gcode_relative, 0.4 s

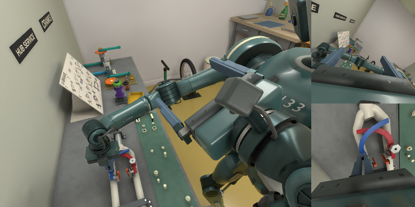R 597 -56 919, 1 -1 -100, -99 -16 -1, 8. L 338 69 1357, 38 -92 -7, -85 -37 38, 110. Base. Camera 403 309 1518, -1 -77 -63, -100 6 -5

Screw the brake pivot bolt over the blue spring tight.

T1 G91 G1 X0.5 Y0.8 Z0.0 A0.0 B-0.1 C0.2 S18.1
